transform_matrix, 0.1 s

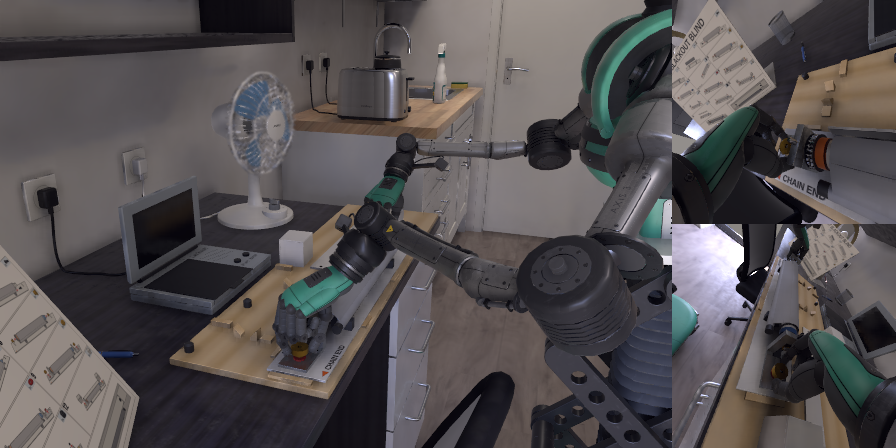R 510 -224 44, 2 10 -100, 19 98 10, 14, tips 15 27 124, 15 68 126, 6 43 74, -10 40 66, -22 39 59. L 501 300 45, 6 7 -100, -77 -63 -9, 14, tips 16 -27 125, 15 -69 125, 6 -43 74, -10 -40 66, -21 -39 60. Base. Camera 182 1004 511, 33 -89 -33, -94 -35 0
right matrix: -0.981 0.192 0.016 0.510 0.193 0.976 0.098 -0.224 0.003 0.099 -0.995 0.044; gripper: 0.014; thumb: 0.015 0.027 0.124; index: 0.015 0.068 0.126; middle: 0.006 0.043 0.074; ring: -0.010 0.040 0.066; little: -0.022 0.039 0.059
left matrix: 0.638 -0.767 0.063 0.501 -0.770 -0.635 0.069 0.300 -0.013 -0.093 -0.996 0.045; gripper: 0.014; thumb: 0.016 -0.027 0.125; index: 0.015 -0.069 0.125; middle: 0.006 -0.043 0.074; ring: -0.010 -0.040 0.066; little: -0.021 -0.039 0.060
base: 0.000 0.000 0.000

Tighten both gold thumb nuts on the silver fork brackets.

right matrix: -0.981 0.192 0.016 0.510 0.193 0.977 0.096 -0.224 0.003 0.098 -0.995 0.044; gripper: 0.000; thumb: 0.016 0.034 0.123; index: 0.016 0.059 0.124; little: -0.021 0.039 0.058
left matrix: 0.638 -0.767 0.063 0.501 -0.770 -0.634 0.069 0.300 -0.013 -0.093 -0.996 0.045; gripper: 0.000; thumb: 0.017 -0.040 0.121; index: 0.017 -0.055 0.122; middle: 0.006 -0.043 0.071; ring: -0.010 -0.040 0.063; little: -0.021 -0.039 0.057
